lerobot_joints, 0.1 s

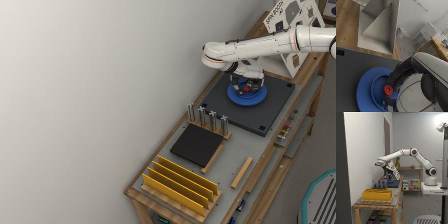R joints -18 38 70 -68 127 97, 625 78 86, -1 0 -100, -54 -84 1, 26, tips 22 46 175, 34 96 178, 9 91 176, -14 57 90, -30 56 82. Torso joints 455. Base. Camera 158 1031 1159, 47 -48 -74, -81 -56 -15
{"j1.pos": -18.0, "j2.pos": 38.3, "j3.pos": 70.0, "j4.pos": -68.0, "j5.pos": 126.9, "j6.pos": 96.7, "grip.pos": 19, "thumb_x.pos": 22.0, "thumb_y.pos": 46.5, "thumb_z.pos": 174.6, "index_x.pos": 33.6, "index_y.pos": 95.7, "index_z.pos": 177.8, "middle_x.pos": 9.1, "middle_y.pos": 91.1, "middle_z.pos": 176.4, "ring_x.pos": -14.2, "ring_y.pos": 56.9, "ring_z.pos": 90.3, "little_x.pos": -30.2, "little_y.pos": 55.8, "little_z.pos": 81.8, "t1.pos": 455.1, "forward.pos": 0.0, "left.pos": 0.0, "turn_left.pos": 0.0}

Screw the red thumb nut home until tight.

{"j1.pos": -20.7, "j2.pos": 29.0, "j3.pos": 84.5, "j4.pos": -65.1, "j5.pos": 104.3, "j6.pos": 92.0, "grip.pos": 30, "thumb_x.pos": 21.1, "thumb_y.pos": 31.6, "thumb_z.pos": 177.5, "index_x.pos": 34.2, "index_y.pos": 94.3, "index_z.pos": 178.1, "middle_x.pos": 9.3, "middle_y.pos": 95.0, "middle_z.pos": 177.6, "ring_x.pos": -14.3, "ring_y.pos": 57.1, "ring_z.pos": 92.2, "little_x.pos": -30.0, "little_y.pos": 55.8, "little_z.pos": 83.7, "t1.pos": 454.8, "forward.pos": 0.1, "left.pos": -0.1, "turn_left.pos": 0.0}
